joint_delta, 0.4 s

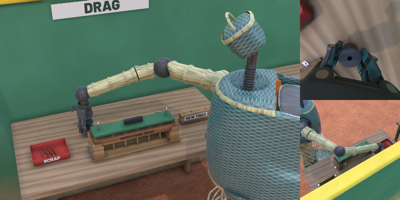R joints 85 32 78 62 -86 -74 -140, 945 -257 812, -1 1 -100, -17 -98 -1, 52. Torso joints 675. Camera 27 1431 2116, 25 -82 -51, -96 -29 0

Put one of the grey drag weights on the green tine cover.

R542514507529512461511490 T499
